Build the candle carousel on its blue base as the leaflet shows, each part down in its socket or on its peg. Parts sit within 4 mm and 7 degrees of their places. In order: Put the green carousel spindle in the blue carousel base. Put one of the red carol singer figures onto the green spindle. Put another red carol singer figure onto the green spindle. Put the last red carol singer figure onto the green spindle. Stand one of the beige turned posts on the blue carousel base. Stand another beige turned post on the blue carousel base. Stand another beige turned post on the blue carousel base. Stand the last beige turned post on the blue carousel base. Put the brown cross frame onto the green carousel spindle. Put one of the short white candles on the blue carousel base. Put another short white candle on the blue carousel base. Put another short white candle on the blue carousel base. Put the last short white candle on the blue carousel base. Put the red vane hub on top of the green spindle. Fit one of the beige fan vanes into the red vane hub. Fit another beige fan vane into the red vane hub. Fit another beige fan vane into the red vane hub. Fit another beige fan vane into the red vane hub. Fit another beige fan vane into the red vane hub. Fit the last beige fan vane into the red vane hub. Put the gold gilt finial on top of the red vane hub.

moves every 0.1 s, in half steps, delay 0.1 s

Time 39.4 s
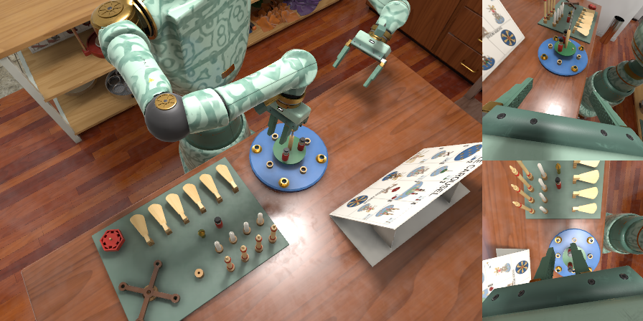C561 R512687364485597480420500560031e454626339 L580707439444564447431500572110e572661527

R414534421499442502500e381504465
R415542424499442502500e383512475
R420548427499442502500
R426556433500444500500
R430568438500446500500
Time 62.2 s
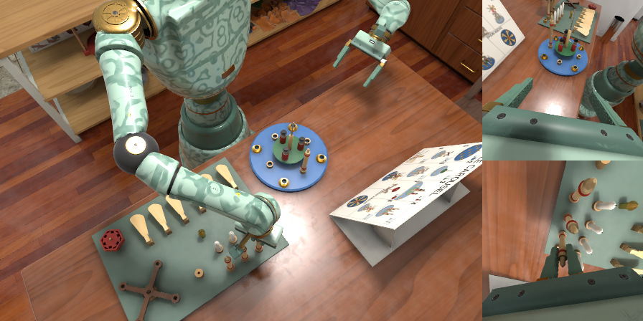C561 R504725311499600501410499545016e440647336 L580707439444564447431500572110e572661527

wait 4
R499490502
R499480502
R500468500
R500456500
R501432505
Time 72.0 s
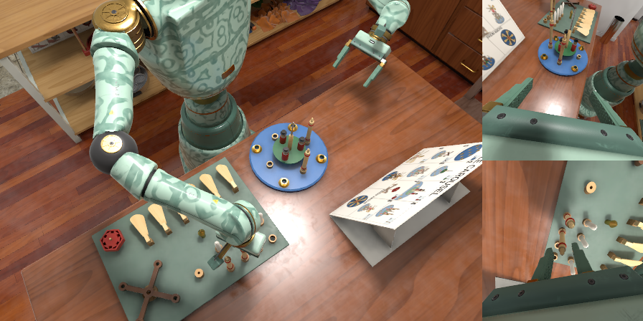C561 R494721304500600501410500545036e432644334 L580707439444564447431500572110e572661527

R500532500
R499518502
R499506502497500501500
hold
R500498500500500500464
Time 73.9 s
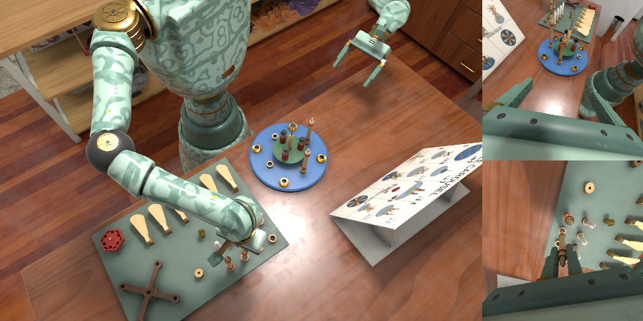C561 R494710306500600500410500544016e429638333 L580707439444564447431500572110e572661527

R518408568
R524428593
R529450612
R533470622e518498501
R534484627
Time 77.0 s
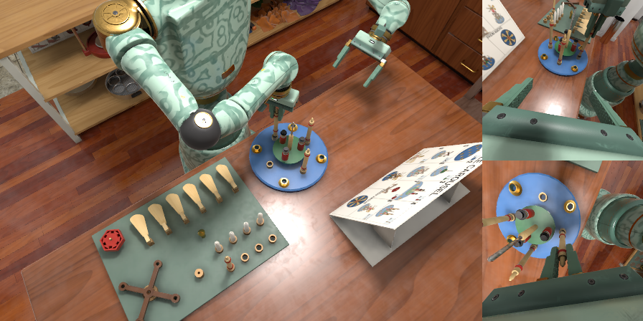C561 R520717407499600500410499544016e472652353 L580707439444564447431500572110e572661527

R497508501
R500508500
R500508500
R500508500
R500508500
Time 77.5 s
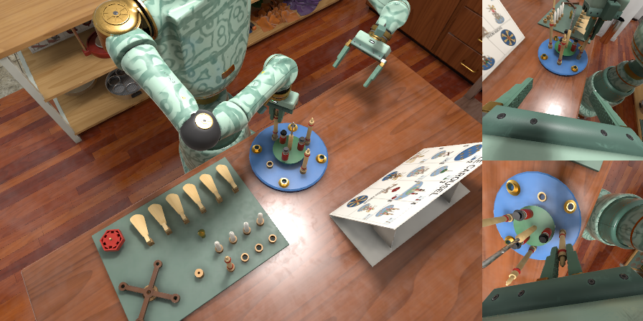C561 R520719407499600500410499544016e472653353 L580707439444564447431500572110e572661527

R499508502
R497510501
R498510499
R498508499
R500506500
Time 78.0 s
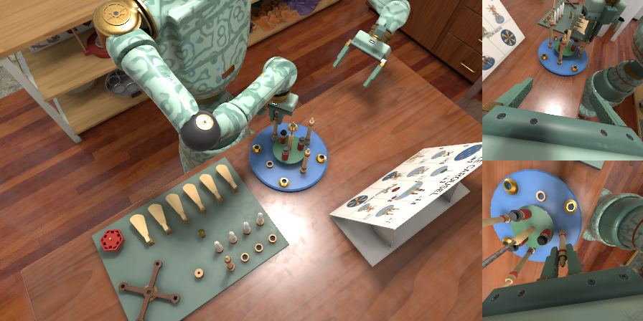C561 R520722407499600500410499544016e472655354 L580707439444564447431500572110e572661527

hold
hold
hold
R498500499500500500514
hold
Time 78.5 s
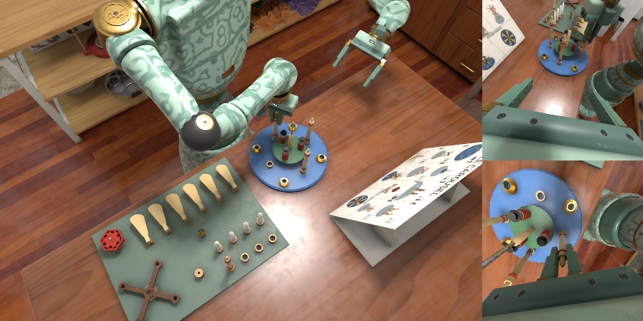C561 R520723407499600500410499544030e472655354 L580707439444564447431500572110e572661527

R499500502
hold
hold
hold
hold
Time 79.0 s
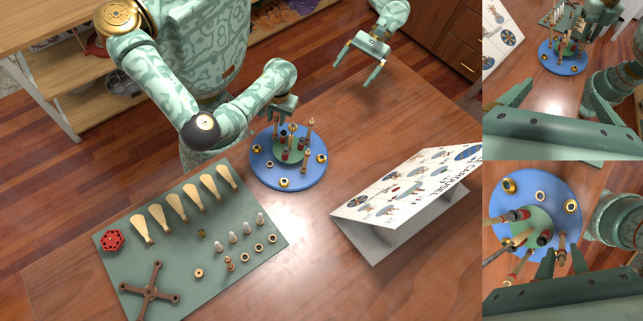C561 R520723407499600500410499544030e472655354 L580707439444564447431500572110e572661527

hold
hold
hold
R500486500
R500472500
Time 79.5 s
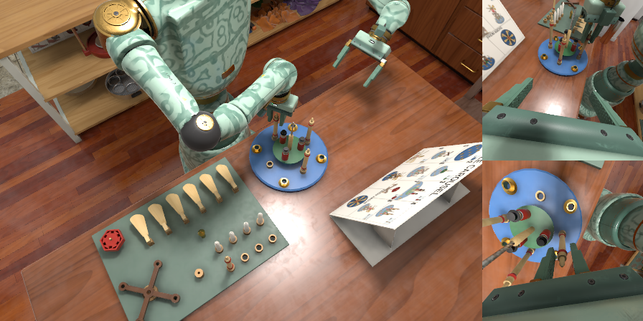C561 R520722407499600500410499544030e472655354 L580707439444564447431500572110e572661527

R500454500
R498442496
R493446480
R485464459
R475480425
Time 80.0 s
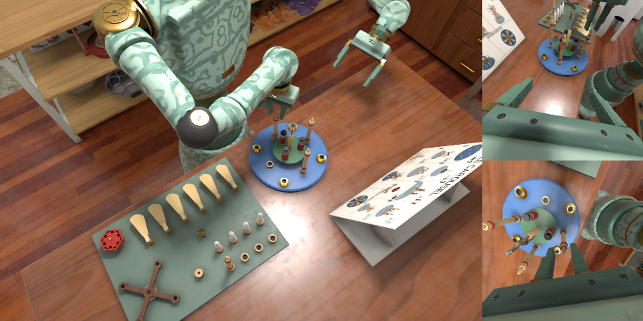C561 R518710402499600500410500544030e470646349 L580707439444563447431500572110e572661527

R466490396e421486449
R459498381
R457500377
R457500377
R458500378
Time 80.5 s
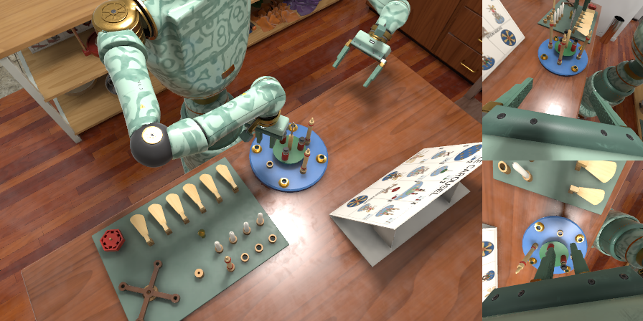C561 R508708372500600500410499544030e445642337 L580707439444564447431500572110e572661527

R458500378
R458500375500500500506
R457500377
R457500377
R458498378
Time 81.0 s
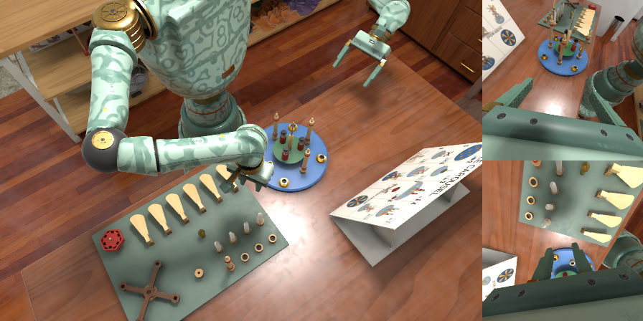C561 R497709338500600501410499544036e426638333 L580707439444564447431500572110e572661527

R458498378
R458498378
R459500381
R463504394
R470508413
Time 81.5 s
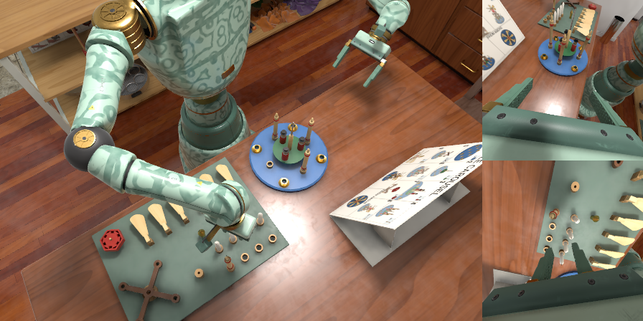C561 R486709306500600502410499544036e421637333 L580707439444564447431500572110e572661527

R480516439
R489520468
R495514488
hold
hold
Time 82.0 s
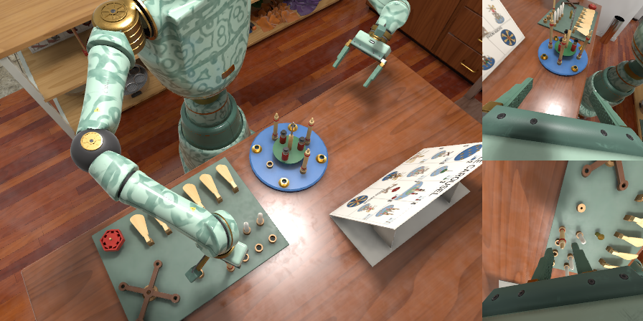C561 R483712297500600501410500544036e423639333 L580707439444564447431500572110e572661527

hold
hold
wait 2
R500514500
R500532500
R500544500
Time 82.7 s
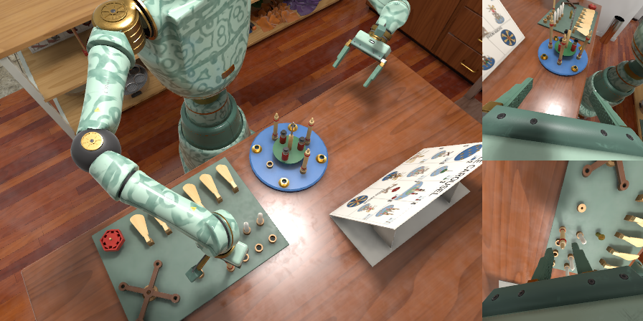C561 R483714297500600501410500544036e424639333 L580707439444564447431500572110e572661527

R499546502
R499540502
R499532502
R500518500
R500506500
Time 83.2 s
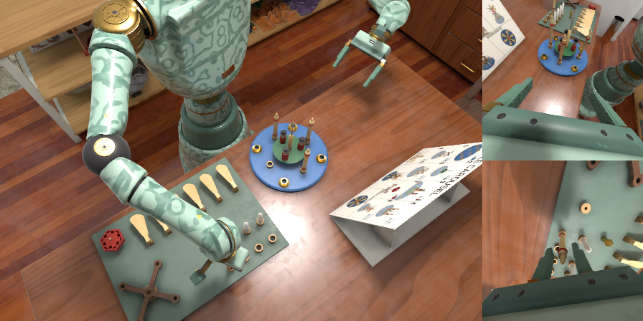C561 R483725297500600501410500544036e427645334 L580707439444564447431500572110e572661527

hold
R499498502498500499464
hold
hold
R500500500
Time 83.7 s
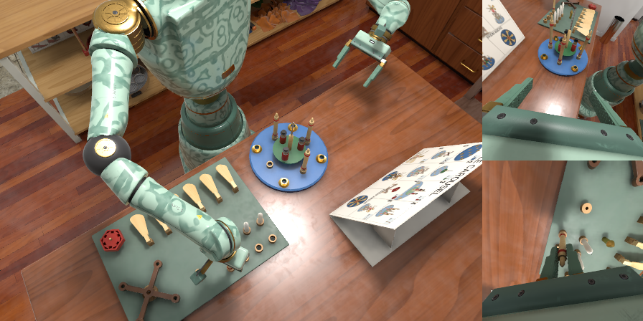C561 R483725297501600500410500544016e426645334 L580707439444564447431500572110e572661527

hold
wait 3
R499492502
R499482502
R500468500
R500454500
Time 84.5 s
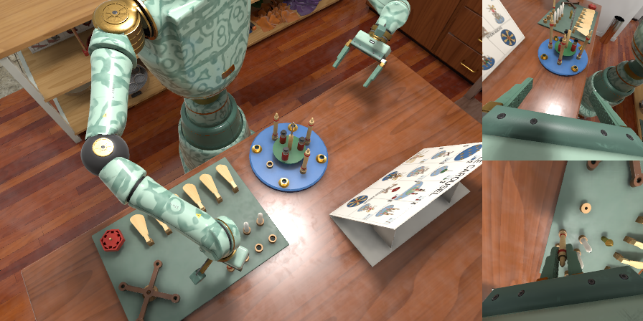C561 R483723297501600500410500544016e426644334 L580707439444564447431500572110e572661527

R501434505
R505418515
R516414540
R524424565
R534450592
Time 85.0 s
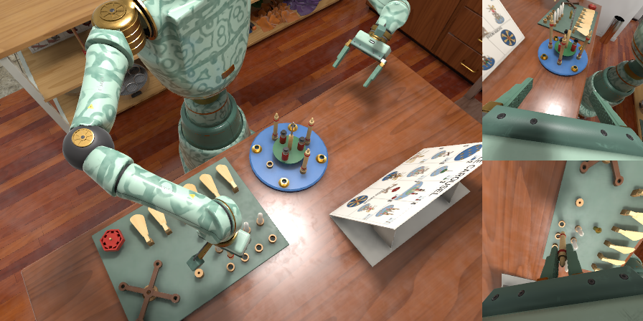C561 R486702305501600500410501544016e420634333 L580707439444564447431500572110e572661527

R541476611
R546500618
R546516618
R545524620
R544526619
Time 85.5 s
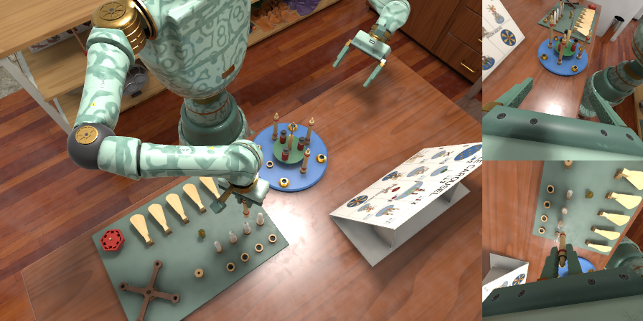C561 R498702336500600500410500544016e426635333 L580707439444564447431500572110e572661527

R545526617
R543526616
R544528619
R541526615
R536526600
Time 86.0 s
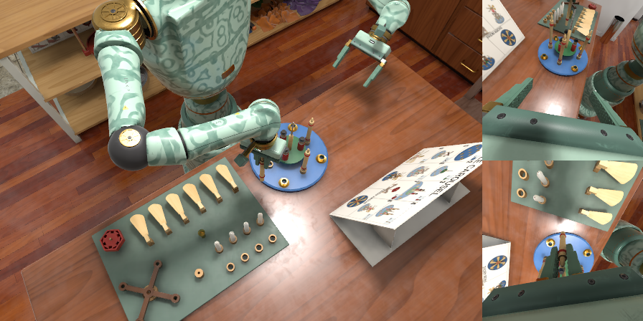C561 R510710367500600500410500544016e445642337 L580707439444564447431500572110e572661527

R529528580
R518528552
R510524527
R503514511
R500504504
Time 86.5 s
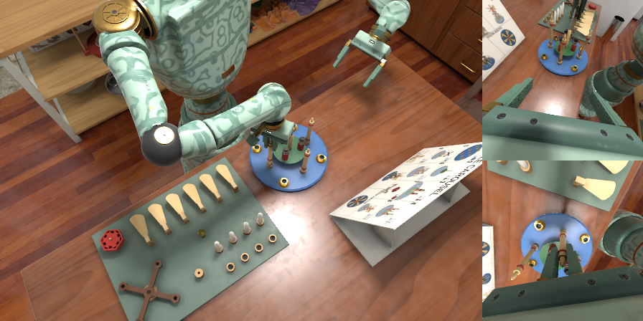C561 R514716379500600500410500544016e455647341 L580707439444564447431500572110e572661527

R499500502
hold
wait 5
R500500500
R500504500
R500508500
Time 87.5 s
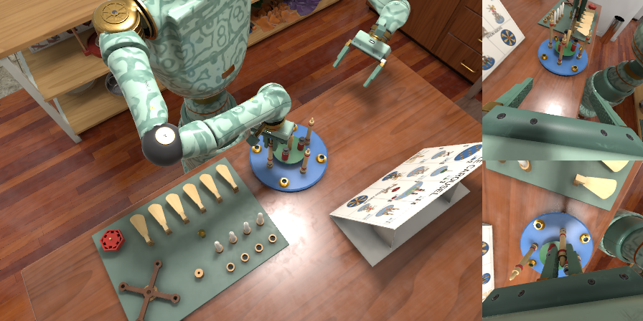C561 R514717379500600500410500544016e455647341 L580707439444564447431500572110e572661527

R498510499
R498510499
R500508500
R499508502
R499508502
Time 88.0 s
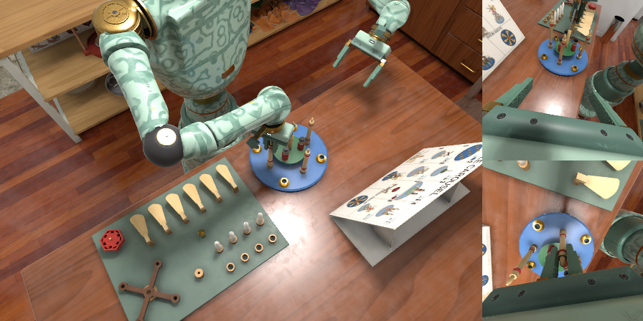C561 R514720379500600500410500544016e455649341 L580707439444564447431500572110e572661527

R500508500
R500508500
R497510501
R497510501
hold
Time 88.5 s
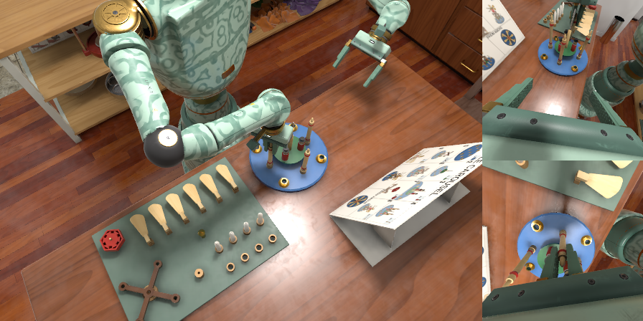C561 R514722379500600500410500544016e455650342 L580707439444564447431500572110e572661527

R500502500
hold
hold
R500500500500500500514
hold
hold
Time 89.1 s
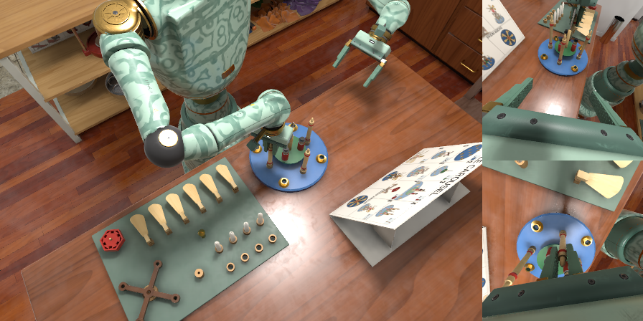C561 R514723379500600500410500544029e455651342 L580707439444564447431500572110e572661527

hold
hold
hold
R498486499
R498472499
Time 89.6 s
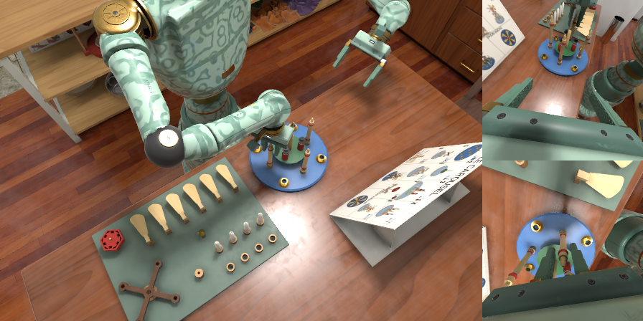C561 R514722379500600500410500544030e455650342 L580707439444564447431500572110e572661527

R499454502
R497442501
R488452488
R475472471
R453494446500504500500
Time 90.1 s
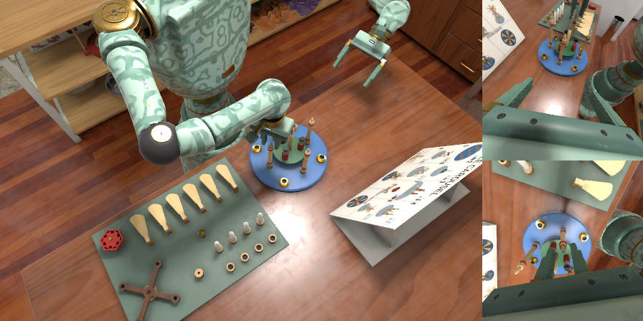C561 R512711378500600500410500544030e451643339 L580707439444563447431500572110e572661527

R434510426500508500500
R423520415500510500500e397506478
R419524410500514500500
R417524409500516500500
R417524409499516502500
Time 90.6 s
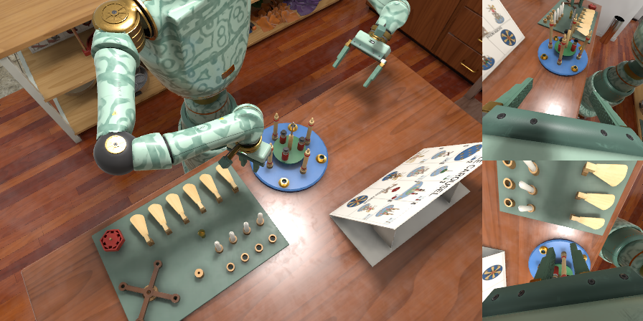C561 R494715357501600500415501553030e424643334 L580707439444564447431500572110e572661527

R417524409499516502500
R417526409500518500500
R418524407500518500500
R417524409499516502526
R419522410499516502500
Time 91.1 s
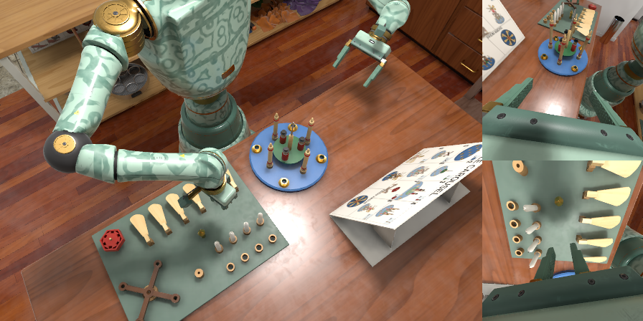C561 R472721332501600501424500565030e402641337 L580707439444564447431500572110e572661527

R417524409500516500500
R417524409500516500500
R416524406497516501500
R420522408497516501500
R419522410500516500500
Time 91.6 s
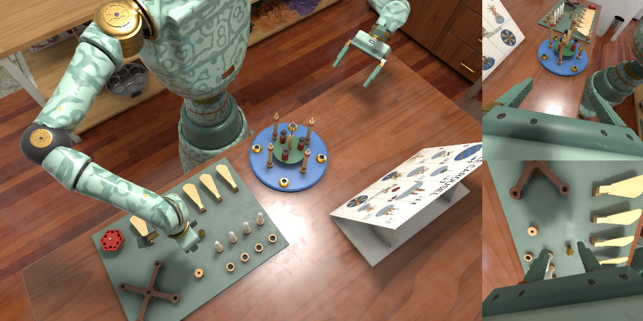C561 R450728307500600501435500576056e394641340 L580707439444564447431500572110e572661527

R419524410500516500500
R421524414498514499500
R433524425497510501500
R443526439
R465526461499502502500
